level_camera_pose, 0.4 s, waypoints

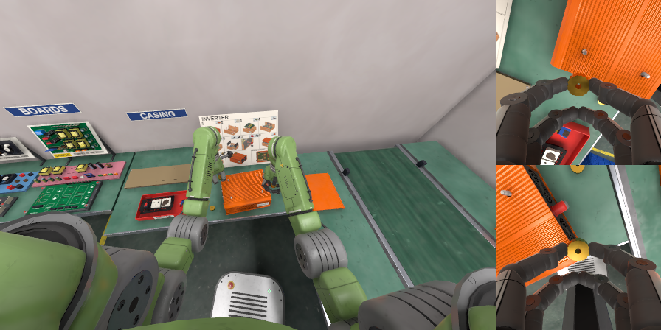R 112 644 377, 0 100 0, 96 0 -27, 19, tips 19 -17 146, 18 18 146, -18 6 142, -18 -6 142. L -143 646 429, 0 100 0, 51 0 -86, 19, tips 18 17 146, 18 -18 146, -18 -6 142, -18 6 142. Base. Head 7 52. Camera 1603, 0 79 62, 100 0 0
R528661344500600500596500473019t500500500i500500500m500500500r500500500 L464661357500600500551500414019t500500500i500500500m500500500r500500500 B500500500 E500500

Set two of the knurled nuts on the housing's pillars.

R522662340500600500593500537004t500513495i500480492m500493496r500508497 L469662356500600500568500427004t500487495i500519493m500507497r500494498
